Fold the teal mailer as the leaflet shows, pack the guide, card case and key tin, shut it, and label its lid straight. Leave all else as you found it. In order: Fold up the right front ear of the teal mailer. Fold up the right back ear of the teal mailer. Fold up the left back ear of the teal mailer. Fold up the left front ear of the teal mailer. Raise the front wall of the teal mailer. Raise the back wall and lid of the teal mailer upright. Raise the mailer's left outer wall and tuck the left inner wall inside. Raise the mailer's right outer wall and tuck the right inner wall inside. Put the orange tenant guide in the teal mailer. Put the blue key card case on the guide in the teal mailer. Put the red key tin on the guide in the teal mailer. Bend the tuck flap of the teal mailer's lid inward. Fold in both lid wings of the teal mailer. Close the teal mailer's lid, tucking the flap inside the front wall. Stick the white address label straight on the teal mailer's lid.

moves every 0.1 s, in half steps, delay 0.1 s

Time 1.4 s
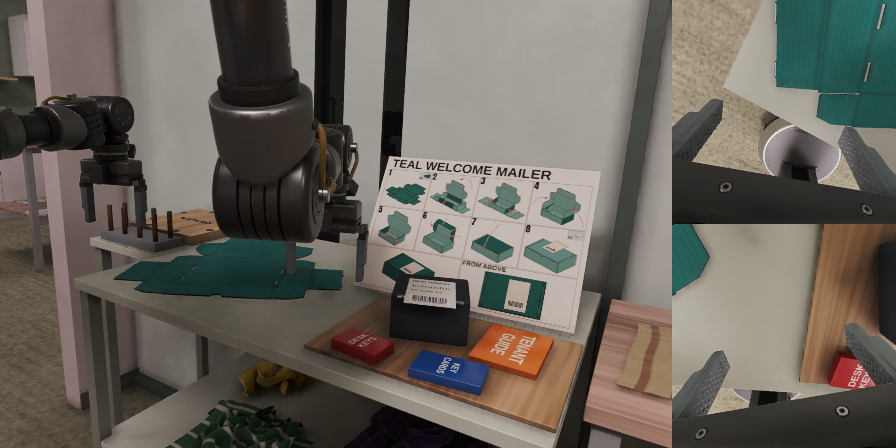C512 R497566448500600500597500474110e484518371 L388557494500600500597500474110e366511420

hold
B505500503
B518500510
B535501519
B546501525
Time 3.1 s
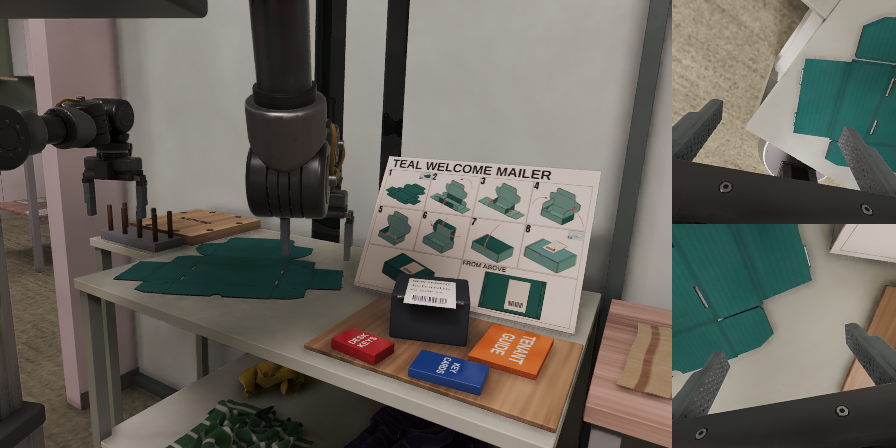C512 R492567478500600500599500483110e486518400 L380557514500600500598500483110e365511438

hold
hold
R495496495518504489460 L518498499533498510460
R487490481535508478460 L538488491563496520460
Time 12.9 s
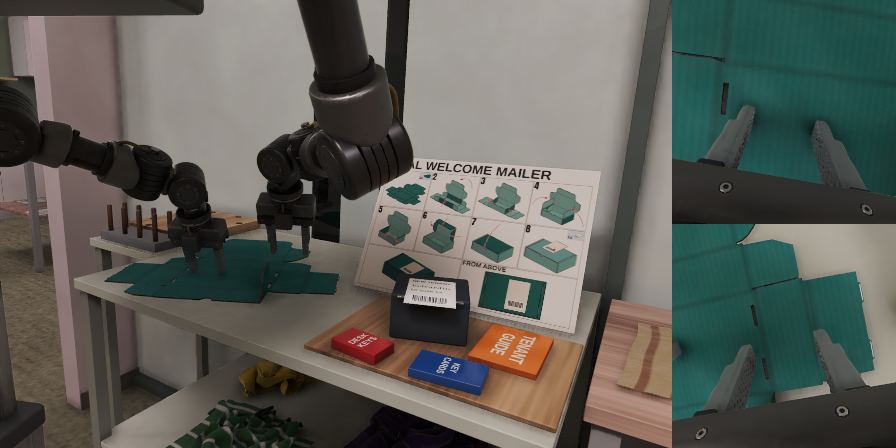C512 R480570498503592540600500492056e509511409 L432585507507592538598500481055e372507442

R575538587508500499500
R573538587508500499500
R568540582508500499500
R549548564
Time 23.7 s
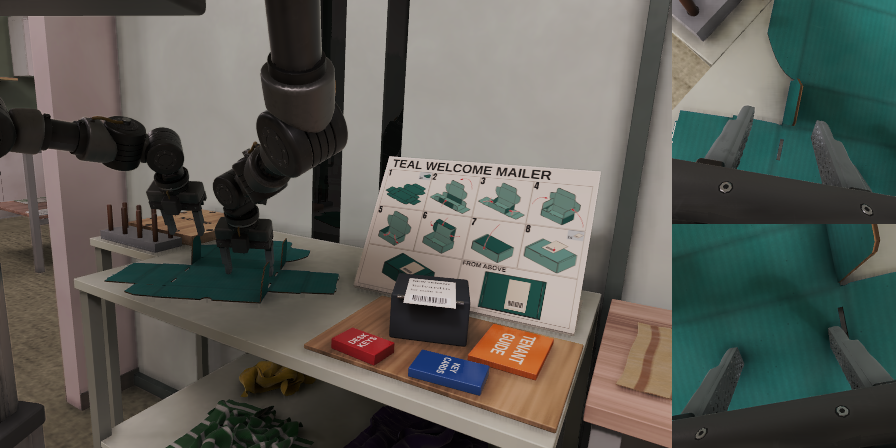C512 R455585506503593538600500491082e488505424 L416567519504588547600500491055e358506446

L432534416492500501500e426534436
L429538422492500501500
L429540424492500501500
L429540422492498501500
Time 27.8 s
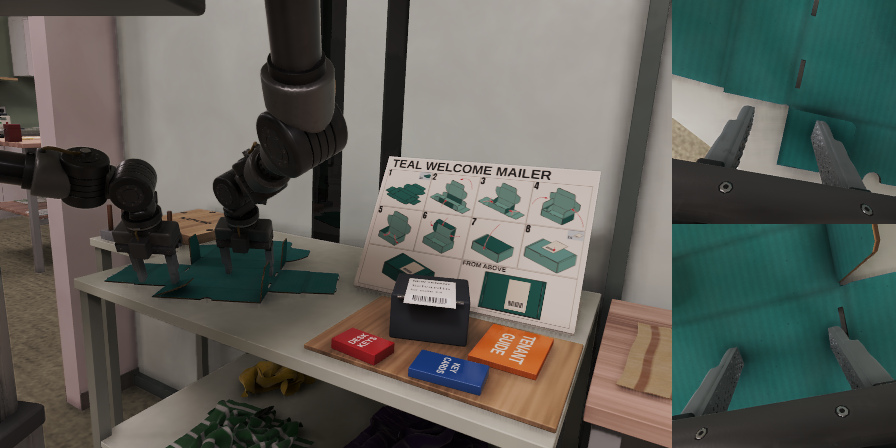C512 R455585506503592538600500491082e488505424 L415584481503593538600500491055e346516427

L499504504
L499474504
L501442504
L501418504
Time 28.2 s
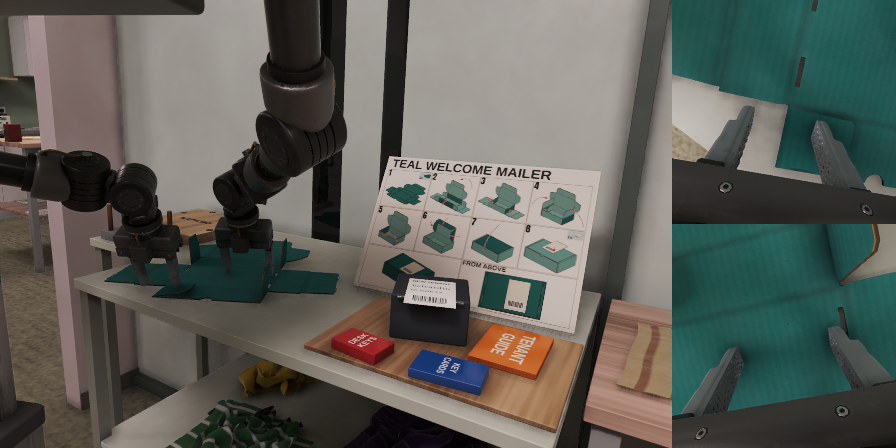C512 R455585506503592538600500491082e488505424 L414583481504593538600500491055e345516427

L500424502
L499450504
hold
hold
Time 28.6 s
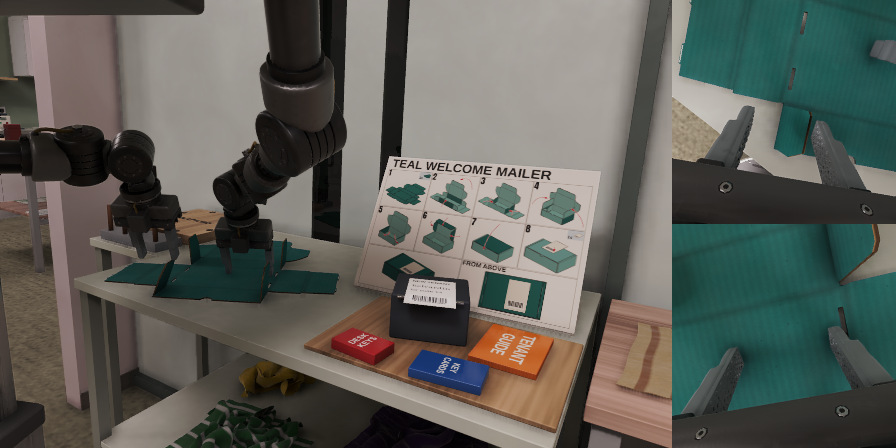C512 R455585506503592538600500491082e488505424 L415569481504593538600500491055e346518422

hold
hold
hold
hold
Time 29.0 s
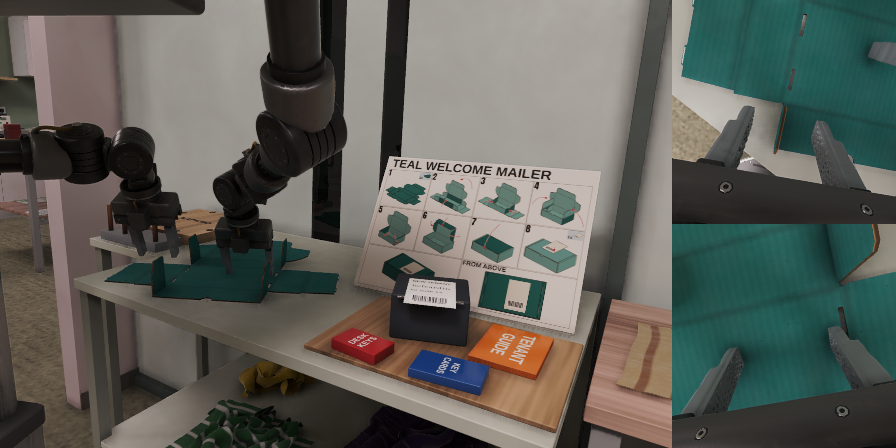C512 R455585506503592538600500491082e488505424 L415568481503593538600500491055e346518422

L501502506
hold
hold
hold
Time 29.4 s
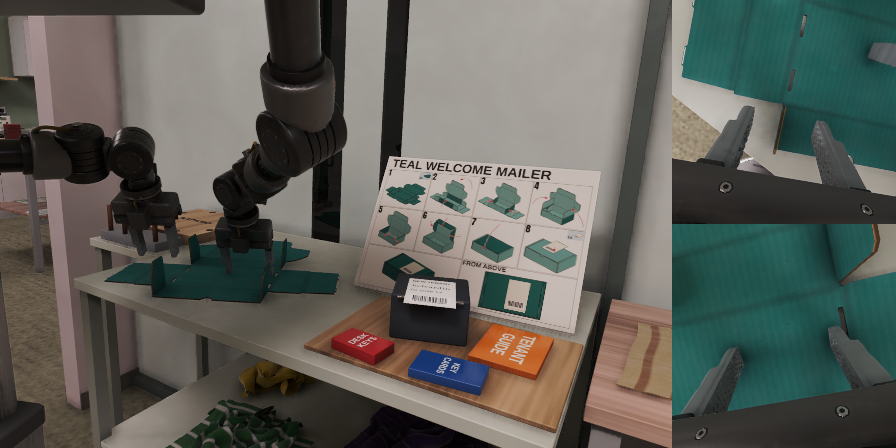C512 R455585506503592538600500491082e488505424 L415568482503593538600500491055e346518422

L494498466498500500460
L490498431498500500460
R502522498 L490520421500500500460
L496546442500500500500
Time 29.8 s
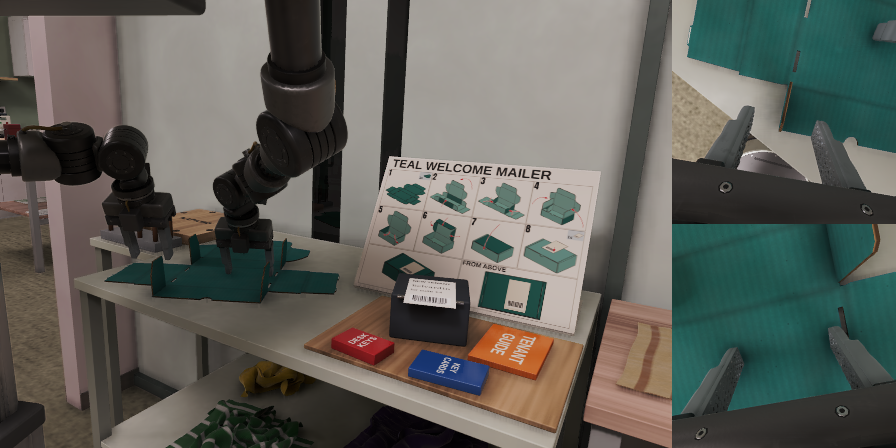C512 R455585506503592538600500491082e488505424 L413568471503593538600500491041e341518419

L502578470498500500460
L504590491498500500500
L503566507e505492527
L501524518e508496514
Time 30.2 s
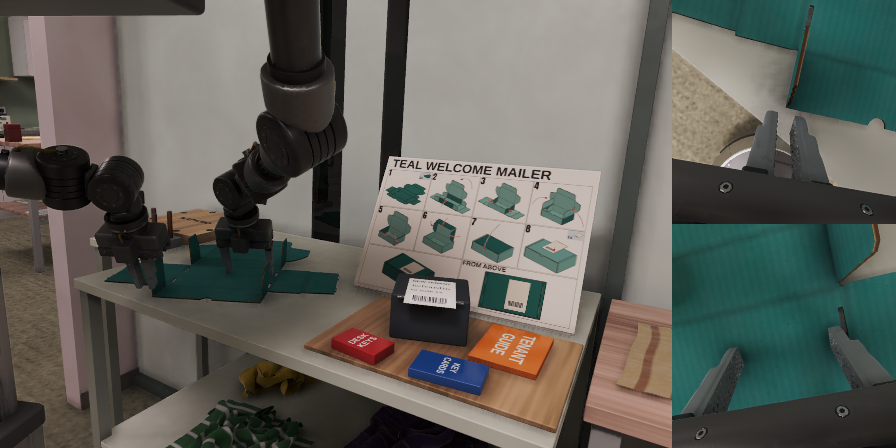C512 R455585506503593538600500491082e488505424 L413582467503593538600500492007e339517423

R502522498498498500500 L502482525e506502499
R502522498498496500500 L503462529
L503452537
L503452549
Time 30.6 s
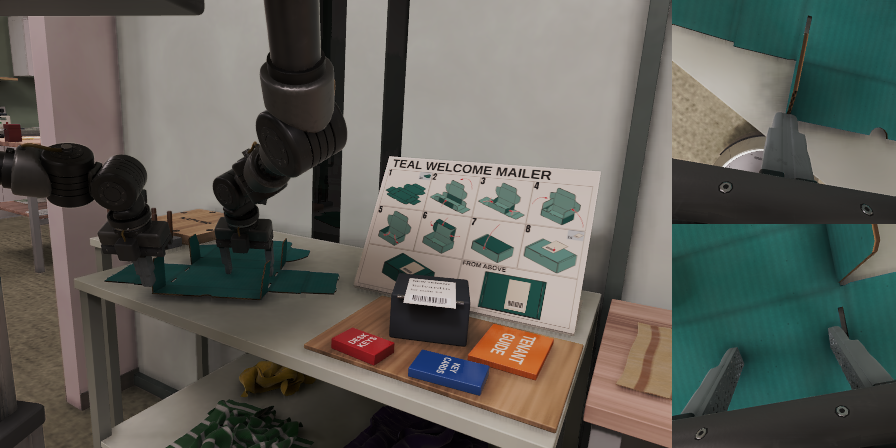C512 R455585506503592538600500491082e488506424 L414578470503593537600500491000e340517424

L505460562
L505468574
L506480578
L506492578
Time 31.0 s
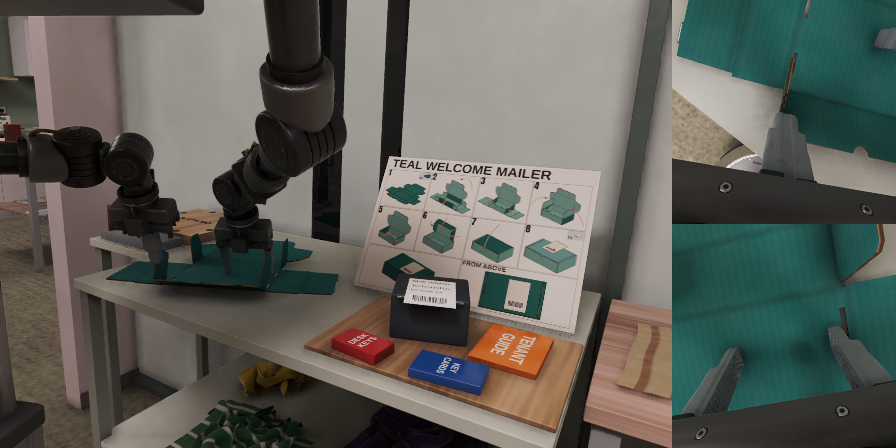C512 R455585507503592538600500492082e488505424 L414570480504593537600500491000e345518423

L505502572
L504508564
L504514558
L503518551
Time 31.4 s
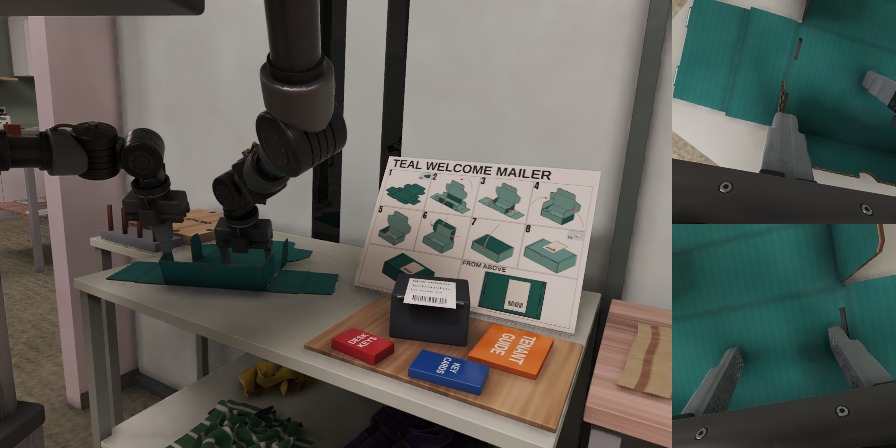C512 R455585507503592538600500492082e488505424 L415569492503593537600500492000e351516428

L502520543
L502512535502500500500
R503522496498498500500 L500476533512500500500
R503522496498500500500 L501442541525500498500
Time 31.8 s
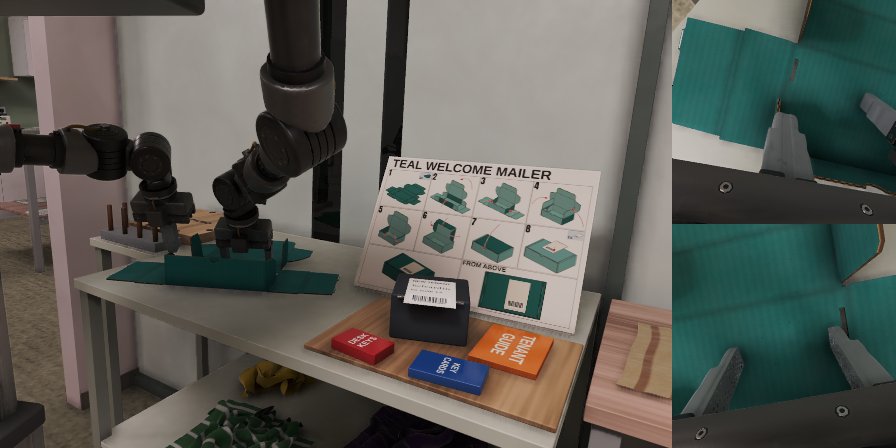C512 R455585507503592538600500492082e488505424 L416571499503592538600500492000e353514433

L505444570527500497500e471466556
L508476599521500498500e499456571
L510498624516500499500
L511506628514500499500
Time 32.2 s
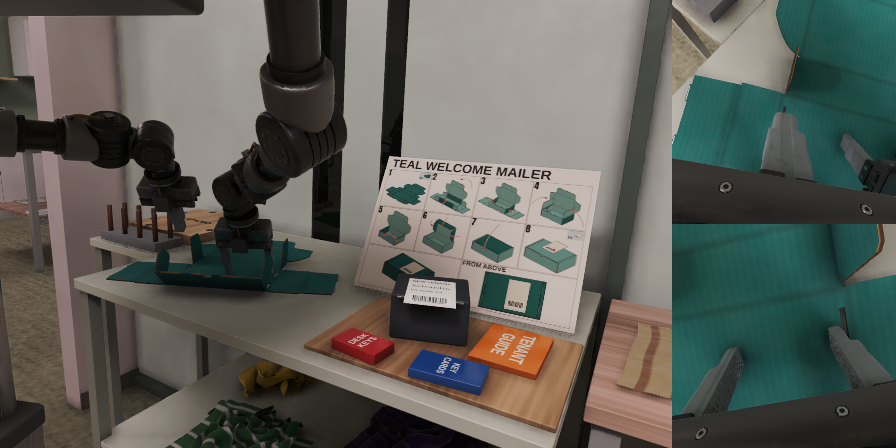C512 R455585507503592539600500492082e488506424 L417563514504585552600500492000e350508442

L511506626516500499500
L511506618514500499500
L508504577511502498500
L506502536504502499500
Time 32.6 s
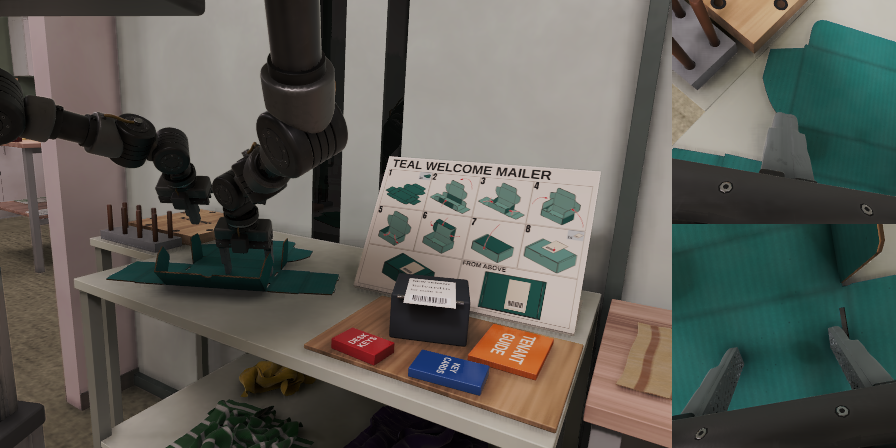C512 R455585507503592538600500492082e488506424 L419563538505579561600500492000e361498455

hold
hold
hold
hold
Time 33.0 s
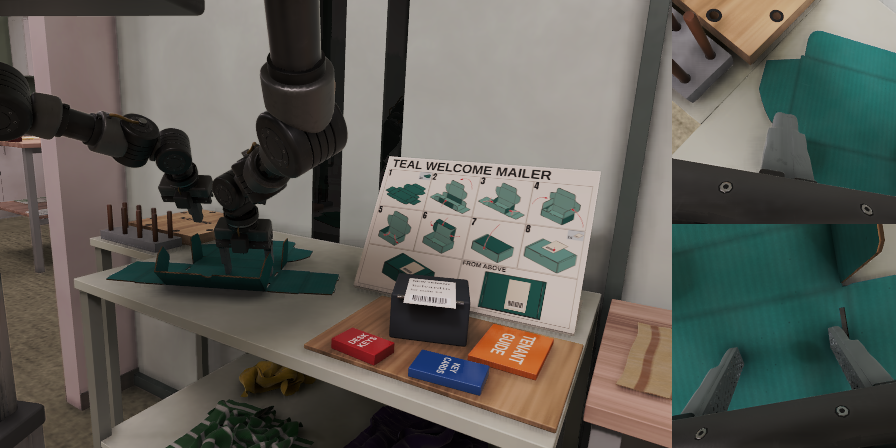C512 R455585507503592539600500492082e488506424 L419563538505579561600500491000e361498456

hold
L502506500
hold
hold
hold
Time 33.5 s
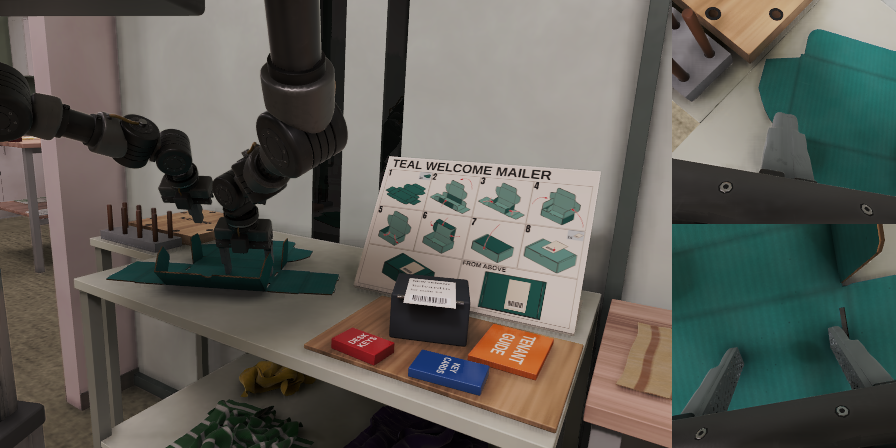C512 R455585507503592539600500492082e488506424 L419563538505579561600500491000e361498455

L507522526500504500500
L514542545500508500500
L514560545
L509566528
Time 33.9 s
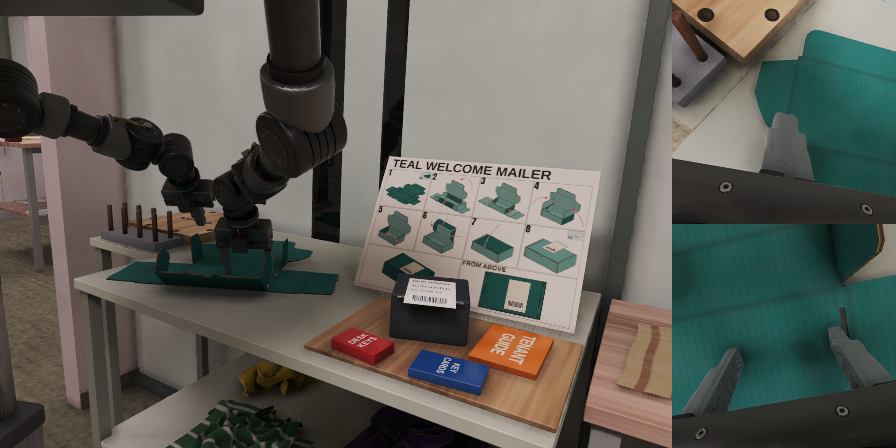C512 R455585507503592539600500492082e488506424 L420567542507579561599500489000e366496457

L503558515
L500536510
L499518504
L498510500
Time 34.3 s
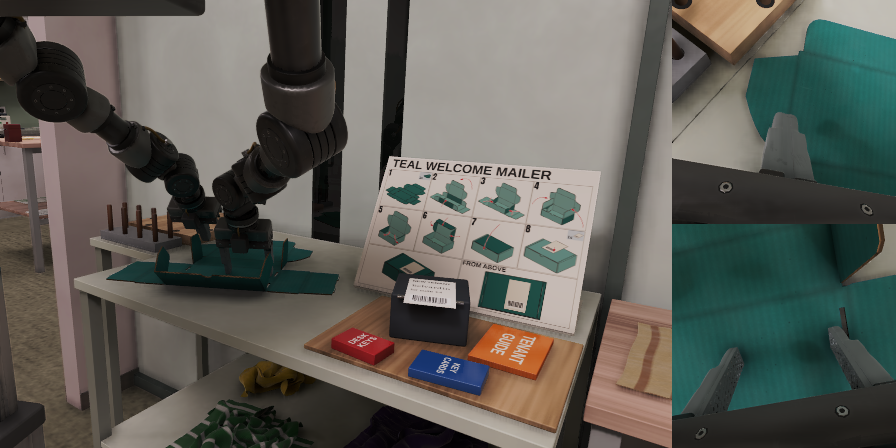C512 R455585507503592539600500492082e488506424 L422577545508579561599500488000e386488458

hold
hold
hold
hold
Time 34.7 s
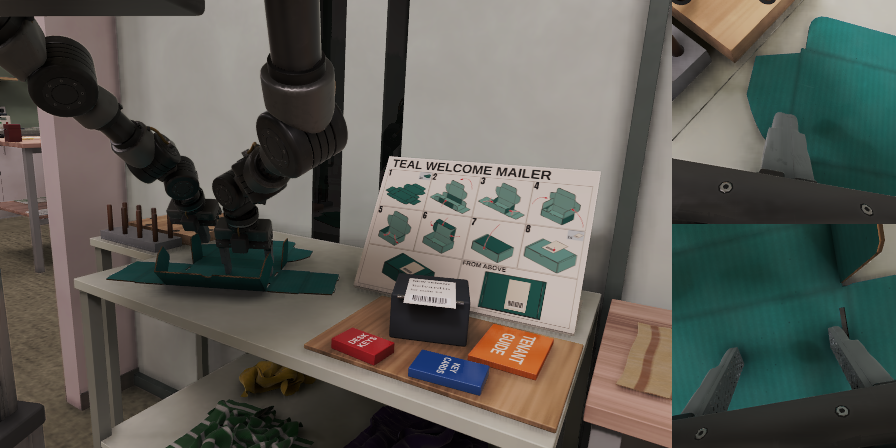C512 R455585507503592539600500492082e488506424 L421577545508579561599500488000e388487458

R504522499 L499512492
R504522501496502499500 L495518481498500500500
L491504472e409562477
L493480470e403556476
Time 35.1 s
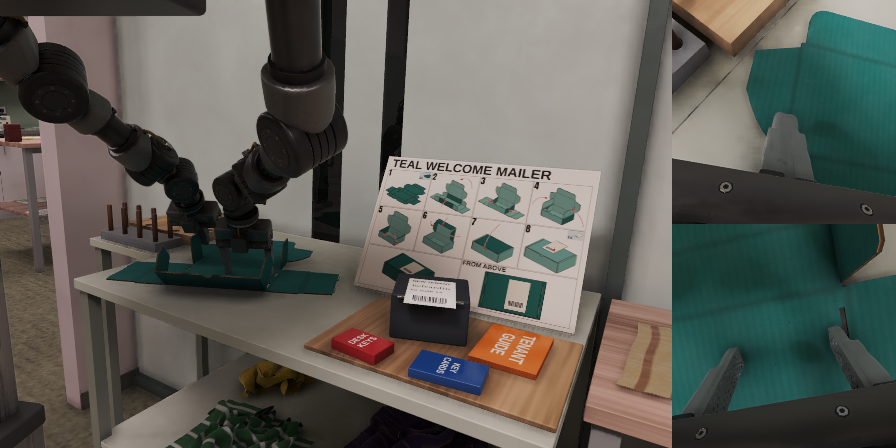C512 R455585507503592538600500492082e488505424 L421579543507579561599500488000e382491456

L493472462
L495470458
L497476453
L495482450
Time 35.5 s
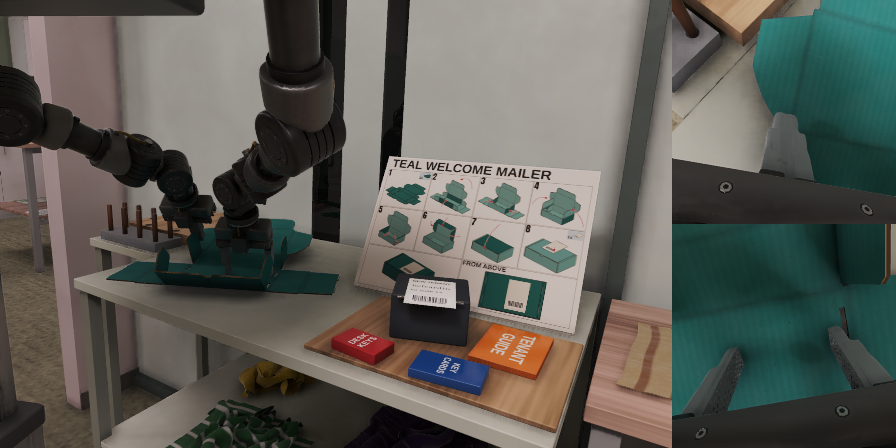C512 R455585507503593538600500492082e488505424 L420573536508579561599500488000e365500452

L495488448
L493494448
R504522499 L494506444
R505522497498500500500 L494514446
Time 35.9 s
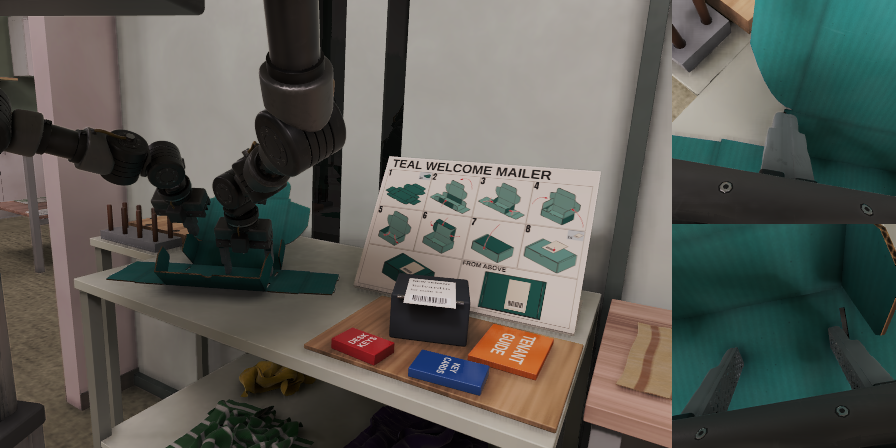C512 R455585507503593538600500492082e487505424 L419568527508578562599499488000e356505447

L495522450
L497526459
L500528476e495504493
L501528492
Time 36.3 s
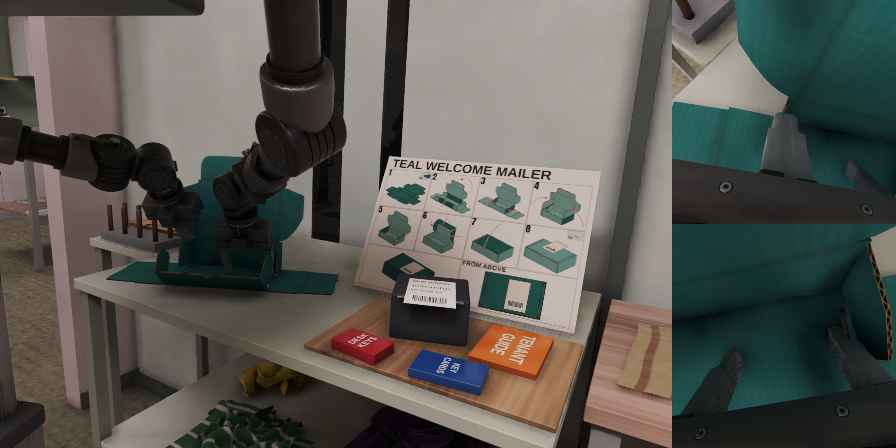C512 R455585507503592538600500492082e488505424 L418569517508578562599500488000e350508443

L501522504
hold
hold
R505488495498500500500
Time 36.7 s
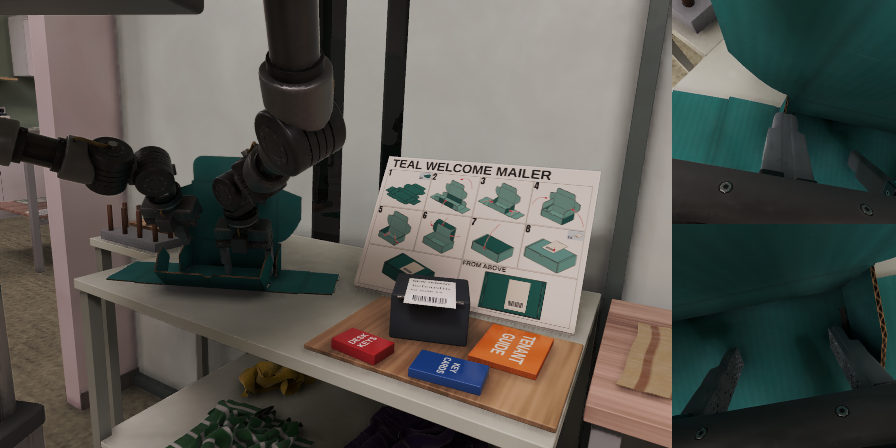C512 R455585507503592539600500492082e488505424 L418571515508579561599500488000e350508443

R506454491500502498500 L501518508
R506414487513504498500
R508402479523506498500
R538430470529506497500
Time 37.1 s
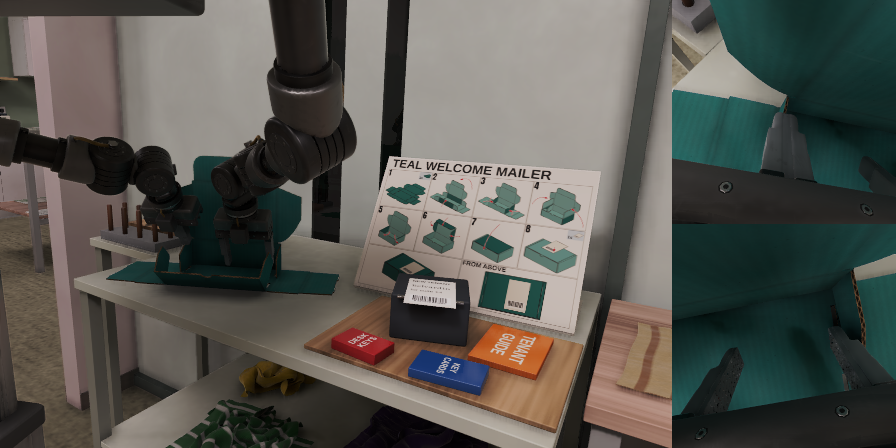C512 R455577505505591541600499490082e493508420 L418571515508579561599500488000e350508443

R567472470531504498500
R574524465531500498500
R555554465531500498500
R526568468525500496500e537492488
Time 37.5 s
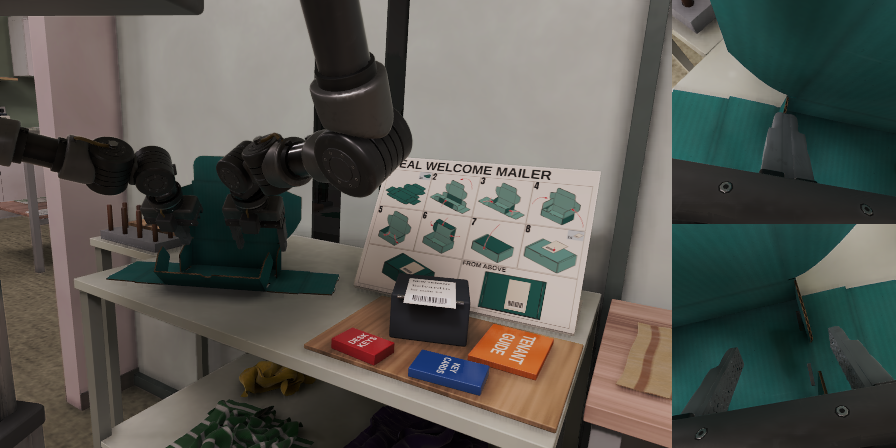C512 R465569498507581558599500488082e512509410 L418571515508579561599500488000e350508443

R508562477521500498500
R500546500513500498500
R500530520
R503510539
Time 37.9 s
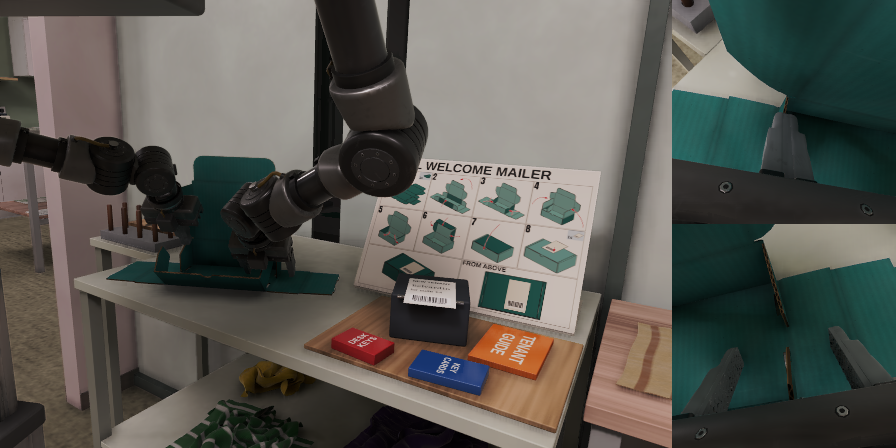C512 R468580493509572569599500488082e515509408 L418571515508579561599500488000e350508443

R506500546
R507500552
R506504554
R507510550
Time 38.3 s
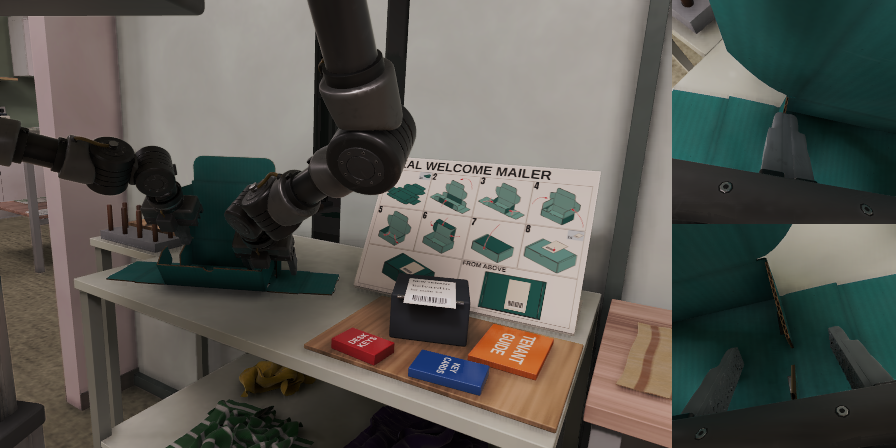C512 R469581501509572569599500488082e511508412 L418571515508579561599500488000e350508443

R506514546
R506518536
R504518523
R502516511
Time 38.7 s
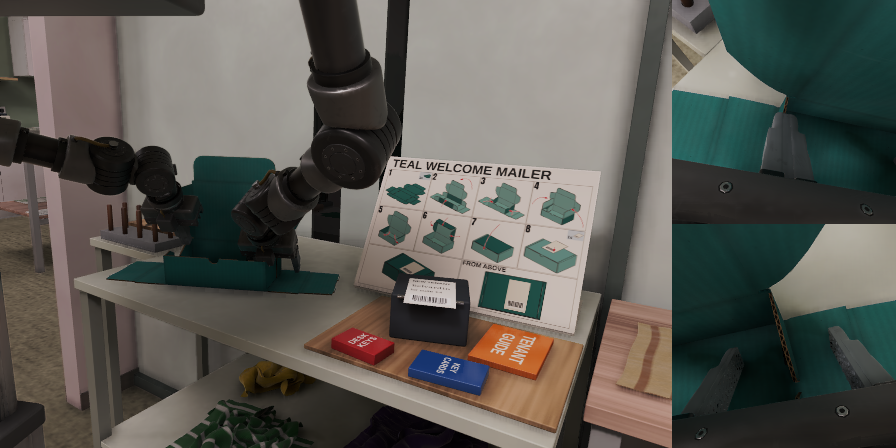C512 R470583509509572569599500488082e506507417 L418571515508579561599500488000e350508443

R501514504
hold
hold
R500512502500500500460
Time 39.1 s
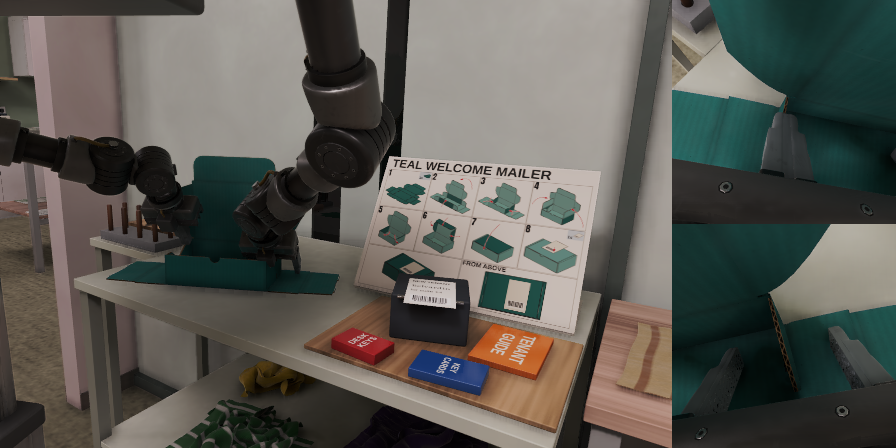C512 R470583510509572569599500488082e505507417 L418571515508579561599500488000e350508443

R500512502502500500460
R500510502502500500460
R502510502502500500460
R502510502502500498460
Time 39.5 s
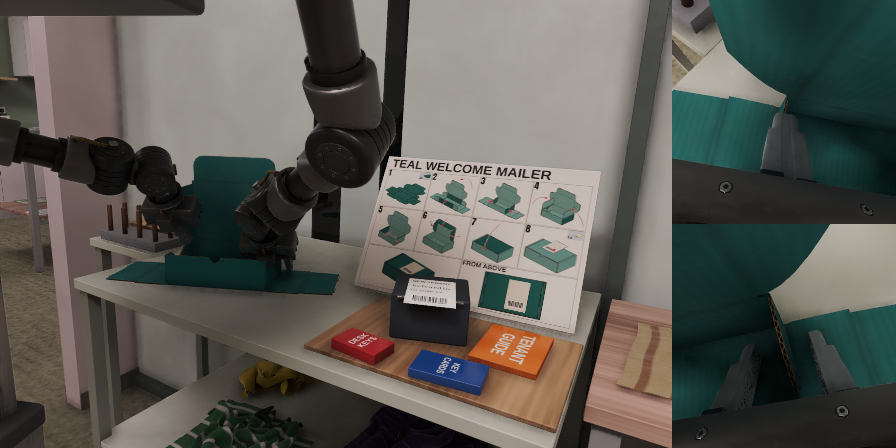C512 R470583509509572569599500488042e505507417 L418571515508579561599500488000e350508443

R502510502502500498460
hold
hold
hold
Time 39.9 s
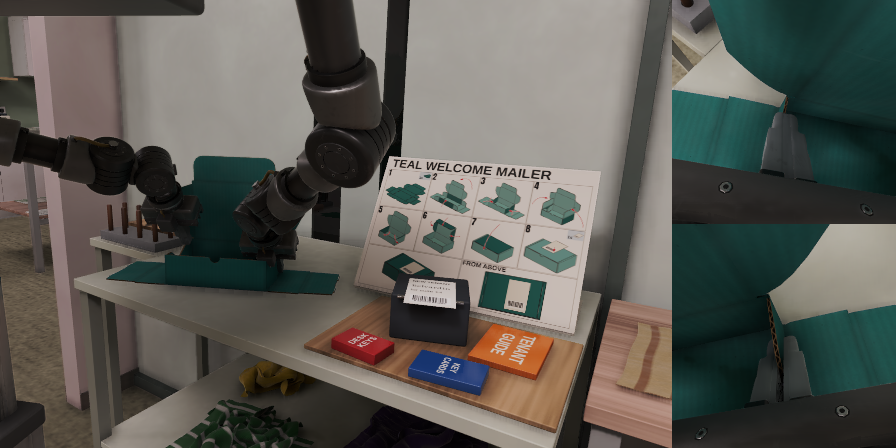C512 R470583509509572569599500487002e505507417 L418571515508579561599500488000e350508443

hold
R497512504 L499488508
L499462508
R500514502 L501446508
L495456503
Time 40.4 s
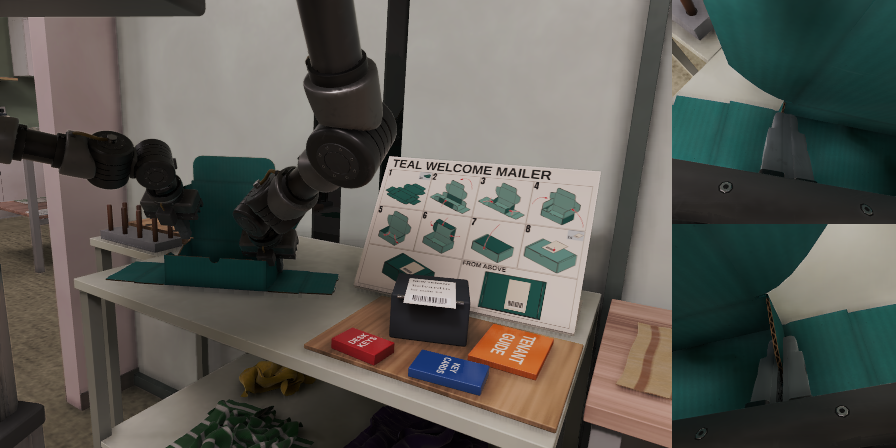C512 R470583510509573568599500488002e505507417 L418566515508579561599500488000e349508443

L464484499494500501500
L427510499486500501500
L395528495479500502500
L383532493479500502500e454520453
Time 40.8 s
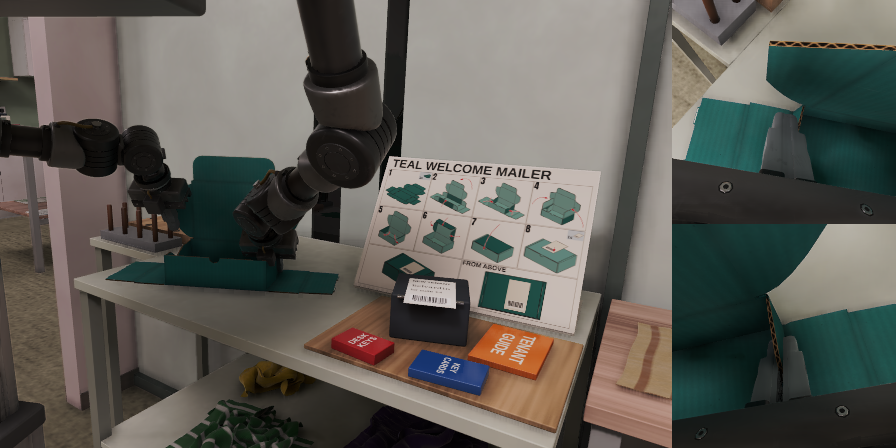C512 R470583510509572568599500487002e505507417 L409563515507582556599500488000e344509440

R502514500504500503500 L379530492479500504500e459514458
R502514500503500507500 L385534493479500504500e468510466
R502514500504500511500 L401554494481500503500
R502514500504500513500 L428574495486500501500
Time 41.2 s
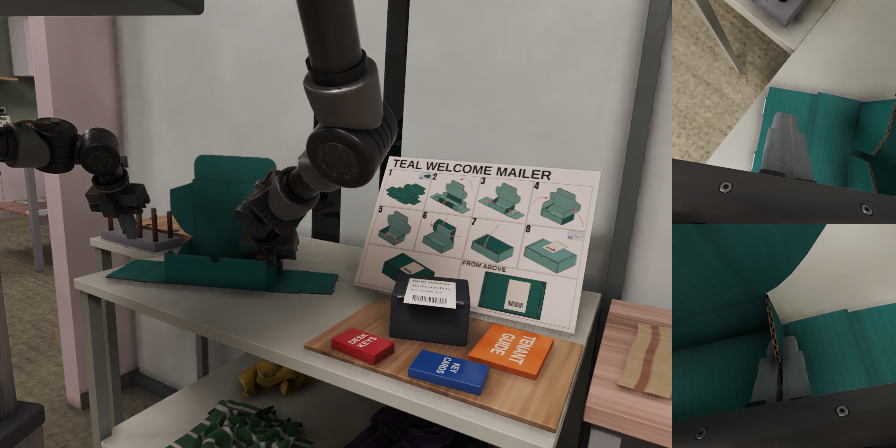C512 R470583510507573568599502487002e506507417 L387569513505589544599500488000e336513431

Re507500497 L460582499
R502514500 L486576501
L506552503
L512524502
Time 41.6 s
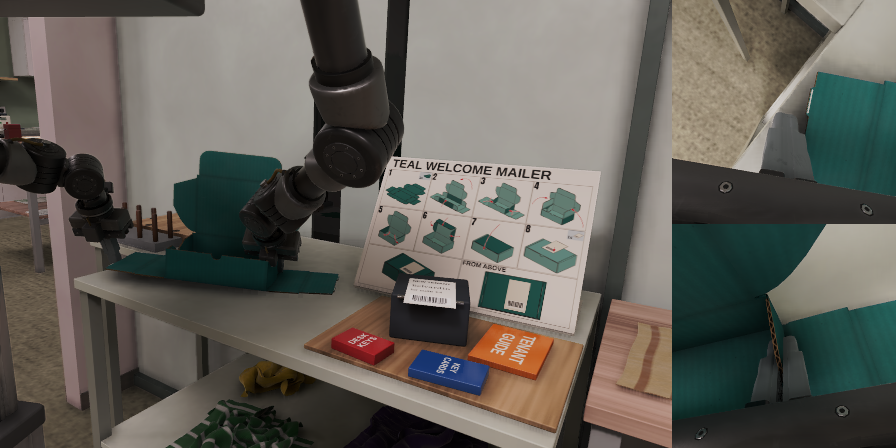C512 R470583510504572569599507487002e508507416 L379584512505592540599500488000e334513430

L510506502
hold
hold
hold
hold
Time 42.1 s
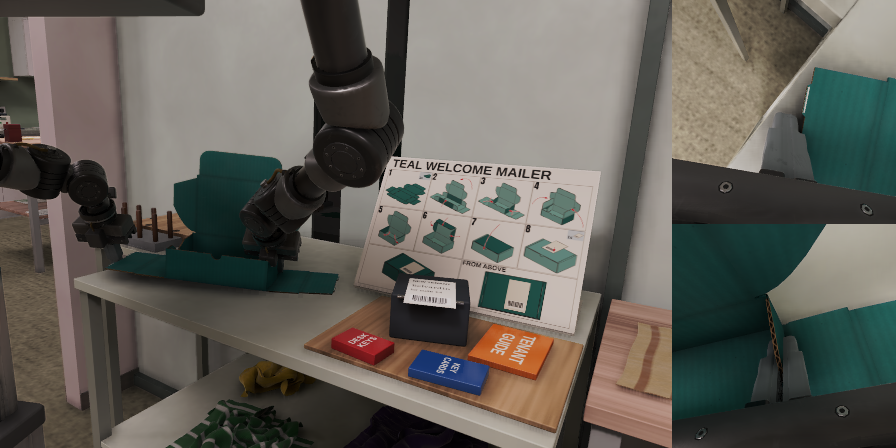C512 R470583510504572569599507487002e508507416 L381585512505591540599500488000e335513431

hold
L500498500
hold
hold
hold
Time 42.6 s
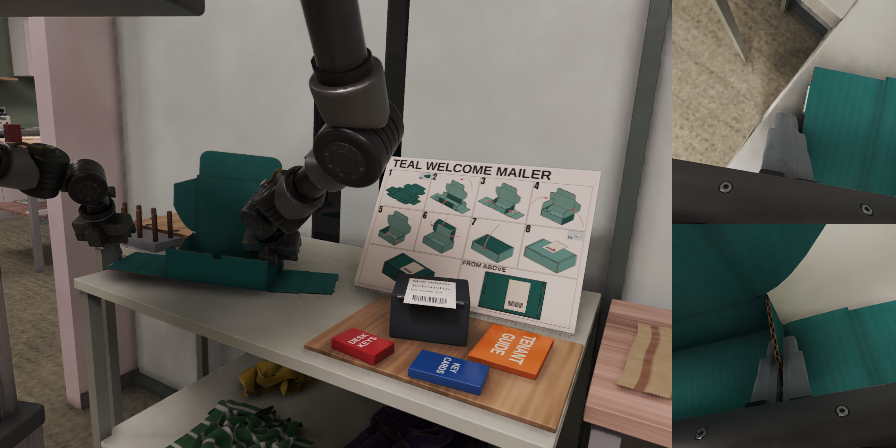C512 R470583510504572569599507487002e508507416 L380585512505591540599500488000e335513431

L508496503
L514490503
L518482501
L518478499
R500514500502498498500 L525476498
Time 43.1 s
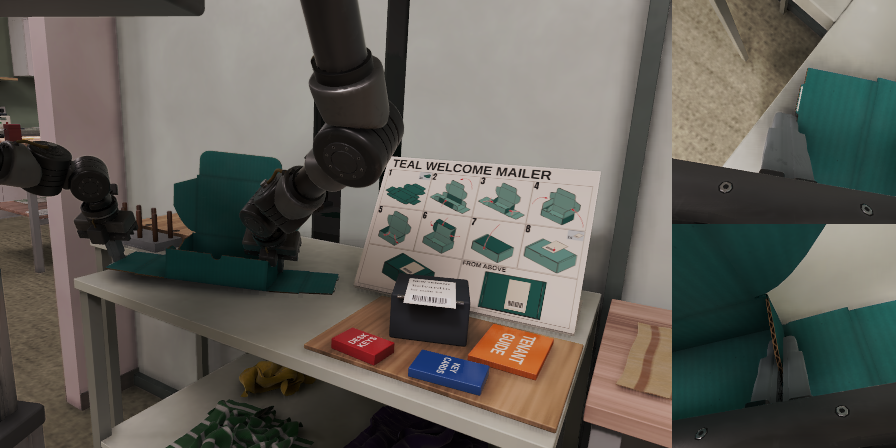C512 R470583510504572569599507487002e508507416 L382583512505591540599500488000e335513431

R500514500503498494500 L531476498
R500514502501498494500 L537478499
R498514502503498496500 L541480497
R498514502503498496500 L537484499
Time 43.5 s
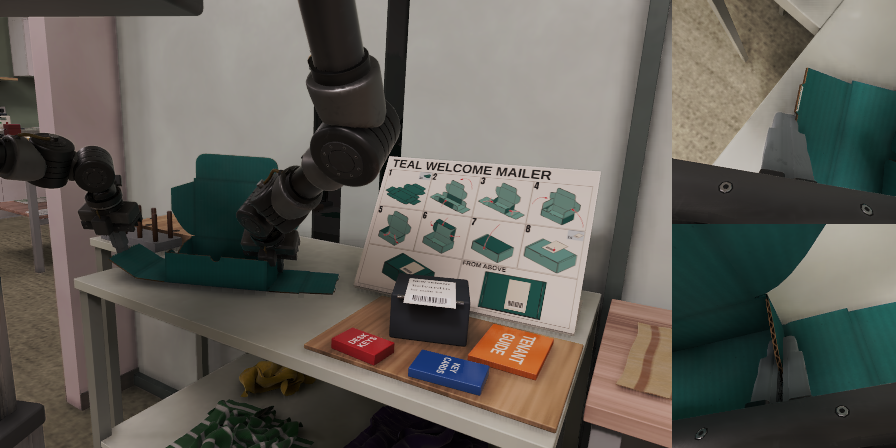C512 R470583510507573569599502487002e507507417 L385578511504591540599500489000e337513430

R498514502503498496500 L531490500
L520498500
hold
R500514500502500498500
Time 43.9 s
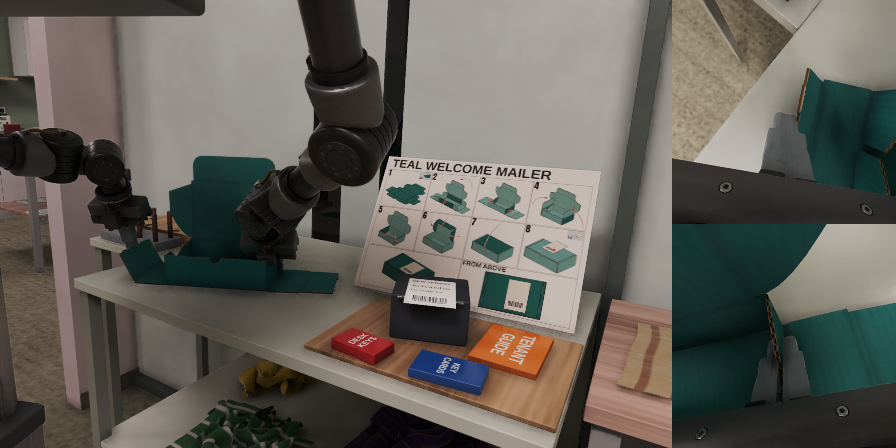C512 R470583510508572568599500488002e506507417 L390575511505591540599500488000e340514431

hold
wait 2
L502502502500500500500
hold
hold
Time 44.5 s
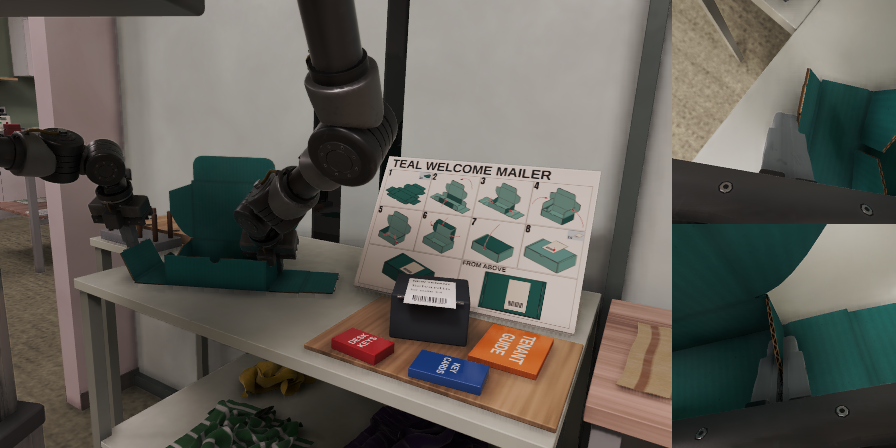C512 R470583510509572568599500488002e506507417 L390575511505591541599500488000e340514431

hold
L502502502
hold
hold
hold
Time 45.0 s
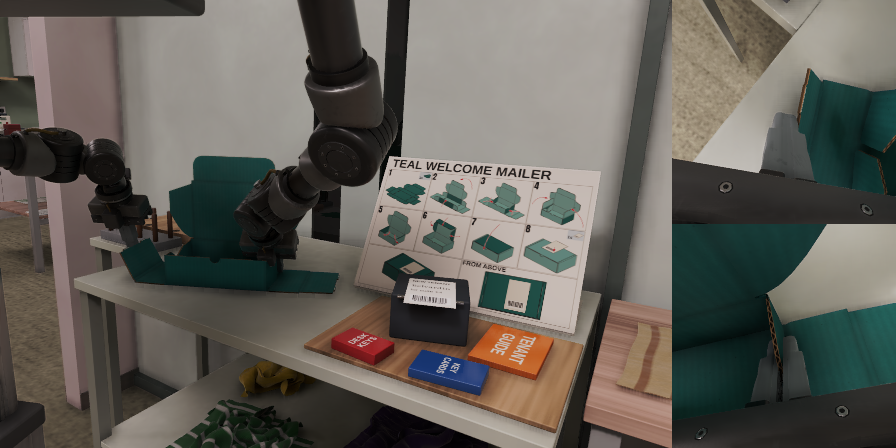C512 R470583510509572568599500488002e506507417 L390574511505591541599500488000e339514431

hold
L502504502500500500540
L502504502500500500540
L502502502500500500540
L502502502498500500539
hold
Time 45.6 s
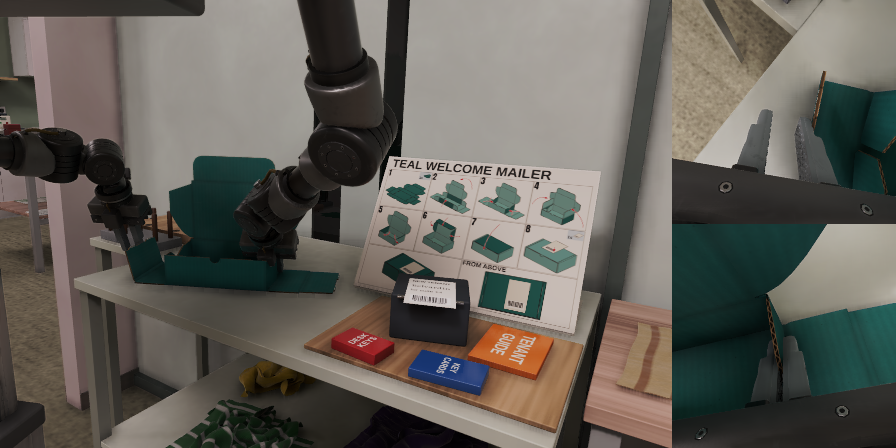C512 R470583510509572568599500488002e506507417 L390574511505591541599500489031e339514431

hold
hold
hold
L503504517
L508506542498502500500
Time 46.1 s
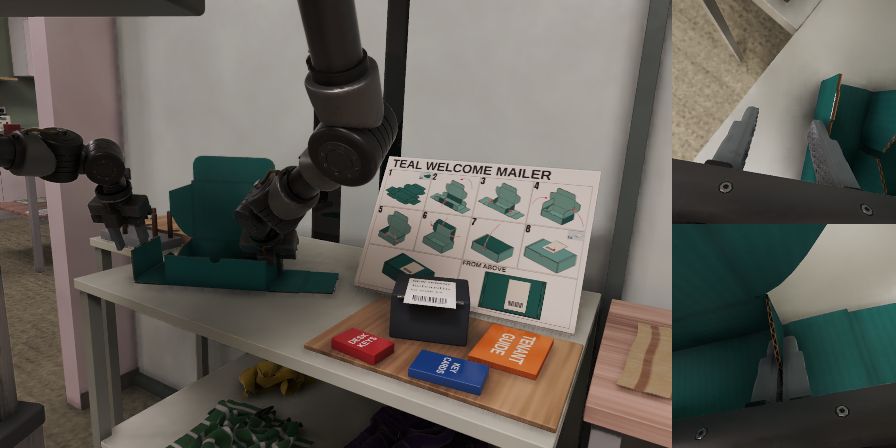C512 R470583510509572568599500488002e506507417 L390574511505591540599500489048e340514431

L511504551
L508502536
L512492512500500498500
L520480502501500492500
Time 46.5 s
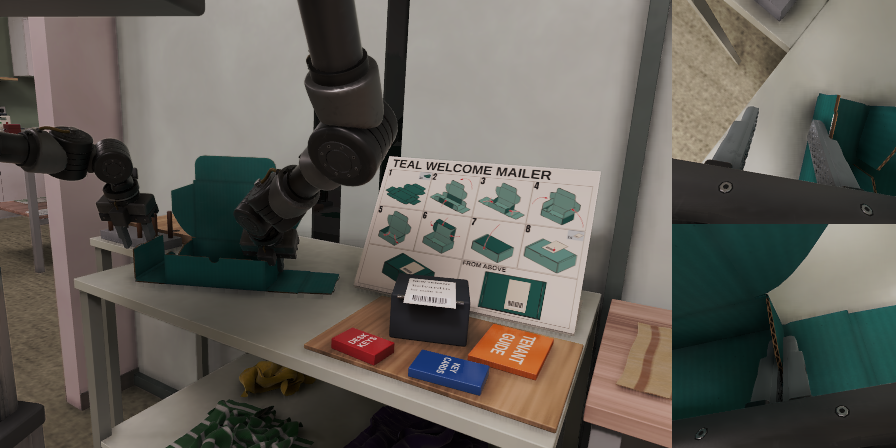C512 R470583510509573568599500487002e506507418 L392575517506592540599499487048e343512436

L533470498503500484500
L545472496504500478500
L554476496505498474500
L558482496505498472500
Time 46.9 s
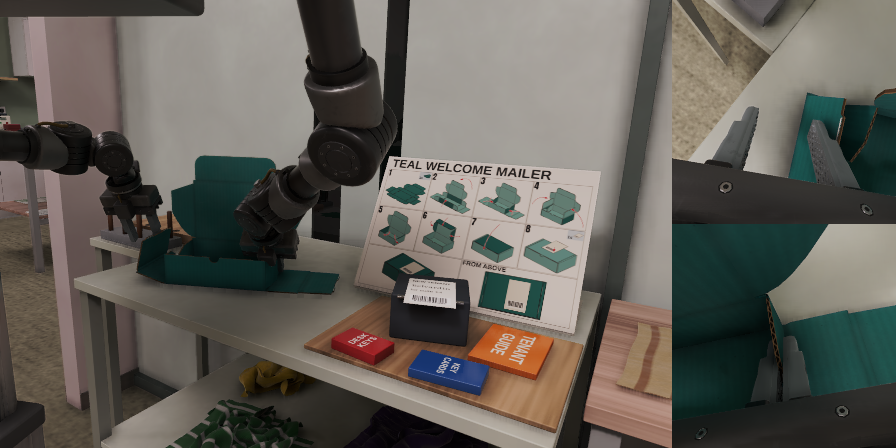C512 R470583510509573568599500487002e506507417 L396570517513590541599491487048e345513434

L560490497507498473500
L562498495508498477500
L558506494507498485500
L556512494508498491500
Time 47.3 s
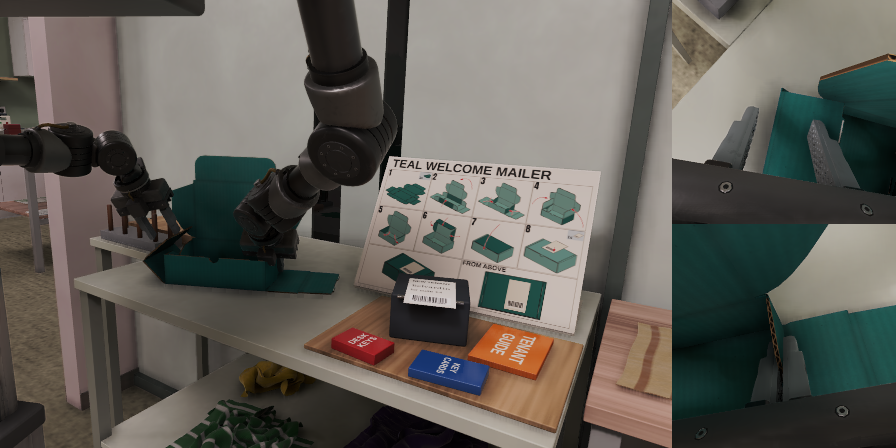C512 R470583510509573568599500487002e506507418 L407567516527585545596475488048e348515430

L549516497510498502500
L543520498514498513500
L537520499516498521500
L533520498515498527500
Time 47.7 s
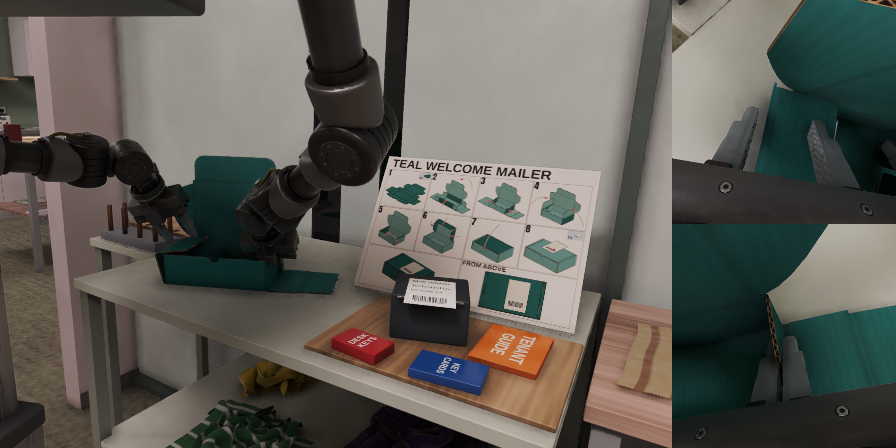C512 R470583510509573568599500487002e506507418 L417569514527581551596476488048e351516429

L525518496515498529500
L516518499513498529500
L506522503512500523500
L499528508510500512500
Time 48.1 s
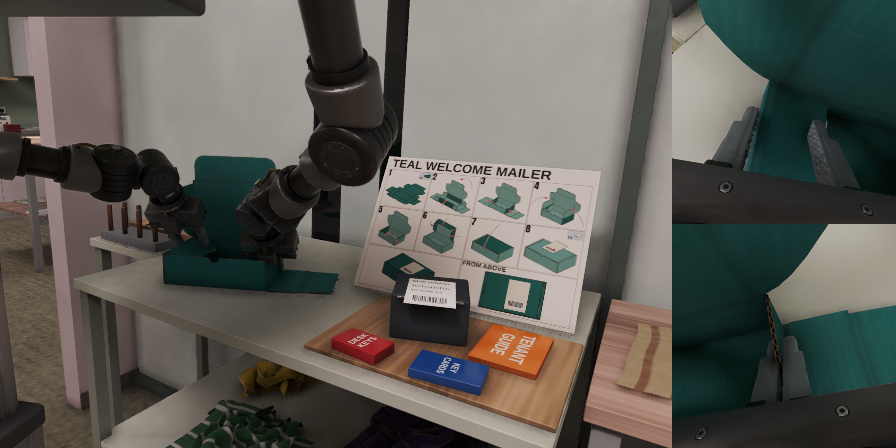C512 R470583510509573568599500487002e506507418 L423572514512579560599494488048e356513434

L487534514509500504500
L474538522506500499500
L470532521504500499500
L477520514
